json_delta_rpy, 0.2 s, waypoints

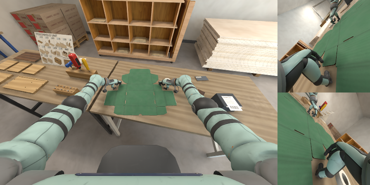R 635 -204 3, 16 20 -97, 60 76 26, 17, tips 13 19 90, 14 60 92, 5 37 62. L 638 183 2, 16 -20 -97, -59 77 -25, 18, tips 13 -18 90, 14 -61 91, 5 -37 62. Base. Head 0 49. Camera 91 0 609, 62 0 -78, 0 -100 0

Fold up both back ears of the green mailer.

{"right": {"position": {"x": 1.7, "y": 5.8, "z": -2.1}, "rotation": {"roll": 0.0, "pitch": 0.0, "yaw": -0.1}, "grip": 0.22, "thumb": {"thumb_x": 0.5, "thumb_y": -0.7, "thumb_z": 0.4}, "index": {"index_x": 0.0, "index_y": -0.1, "index_z": 0.1}, "middle": {"middle_x": 0.2, "middle_y": -0.5, "middle_z": 0.4}}, "left": {"position": {"x": 0.8, "y": -7.5, "z": -3.1}, "rotation": {"roll": -0.3, "pitch": 0.0, "yaw": 0.0}, "grip": 0.23, "thumb": {"thumb_x": 0.3, "thumb_y": 1.1, "thumb_z": 0.0}, "index": {"index_x": -0.1, "index_y": 0.6, "index_z": -0.1}, "middle": {"middle_x": -0.3, "middle_y": 0.0, "middle_z": 0.3}}, "base": {"forward": 0.0, "left": 0.1, "turn_left": 0.0}}
